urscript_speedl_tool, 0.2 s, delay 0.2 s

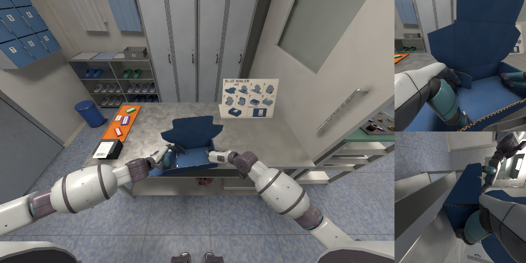R 103 703 465, -6 60 80, -100 -1 -7, 4, tips 21 49 152, 29 72 154, 6 74 154. L -131 692 405, 53 83 14, 7 11 -99, 99, tips 22 2 153, 29 -117 155, 6 -118 155. Base. Head 0 48. Camera 1533, 0 74 67, 100 0 0

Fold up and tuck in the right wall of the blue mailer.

speedl(in_tool([0.000, 0.000, 0.000, 0.00, 0.00, 0.00]), a=5) # right
rq_move(255) # right
set_thumb([0.000, 0.000, 0.000]) # right
set_index([0.000, 0.000, 0.000]) # right
set_middle([0.000, 0.000, 0.000]) # right
speedl(in_tool([-0.127, 0.061, -0.122, 0.12, -0.17, 0.08]), a=5) # left
rq_move(42) # left
set_thumb([0.000, 0.000, 0.000]) # left
set_index([0.000, 0.000, 0.000]) # left
set_middle([0.000, 0.000, 0.000]) # left
set_base([0.000, 0.000, 0.00])
set_head([0.00, 0.00])
